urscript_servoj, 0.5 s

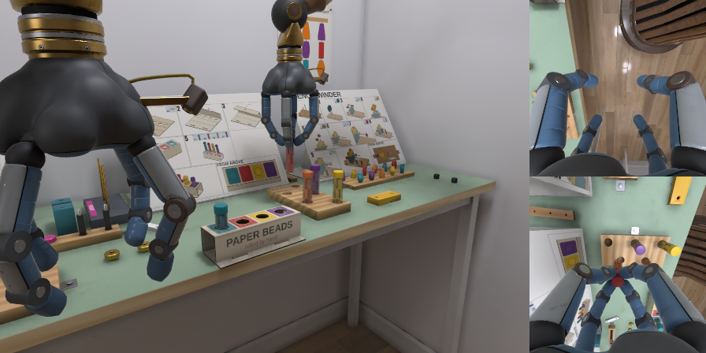R joints 31 88 -125 98 82 -55 -66, 641 -134 156, 1 0 -100, -72 69 0, 16, tips 0 -18 177, 19 0 177, 0 18 178, -17 0 177. L joints 83 81 -144 138 40 -65 119, 303 339 129, 0 0 -100, -68 -73 0, 99, tips 0 60 179, 60 0 178, 0 -60 179, -60 0 179. Torso joints 538. Base. Camera -33 361 283, 82 -51 -25, -53 -85 -2
servoj([0.5323, 1.5399, -2.1821, 1.7040, 1.4308, -0.9674, -1.1540]) # right
rq_move(234) # right
set_thumb([0.000, -0.018, 0.177]) # right
set_index([0.019, 0.000, 0.177]) # right
set_middle([0.000, 0.018, 0.178]) # right
set_ring([-0.017, 0.000, 0.177]) # right
servoj([1.4447, 1.4210, -2.5126, 2.4093, 0.6912, -1.1346, 2.0717]) # left
rq_move(125) # left
set_thumb([0.000, 0.060, 0.179]) # left
set_index([0.060, 0.000, 0.178]) # left
set_middle([0.000, -0.060, 0.179]) # left
set_ring([-0.060, 0.000, 0.179]) # left
set_torso([0.538])
set_base([0.000, 0.000, 0.0000])

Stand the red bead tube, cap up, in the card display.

servoj([0.3803, 1.5103, -2.1658, 1.8232, 1.3320, -1.0155, -0.8521]) # right
rq_move(253) # right
set_thumb([0.000, 0.007, 0.160]) # right
set_index([-0.018, 0.000, 0.150]) # right
set_middle([-0.001, -0.020, 0.150]) # right
set_ring([0.019, 0.000, 0.150]) # right
servoj([1.4449, 1.4231, -2.5107, 2.4130, 0.6930, -1.1360, 2.0726]) # left
set_thumb([0.000, 0.059, 0.179]) # left
set_index([0.060, -0.001, 0.179]) # left
set_middle([0.000, -0.059, 0.179]) # left
set_ring([-0.060, 0.000, 0.178]) # left
set_torso([0.536])
set_base([0.000, 0.000, -0.0006])
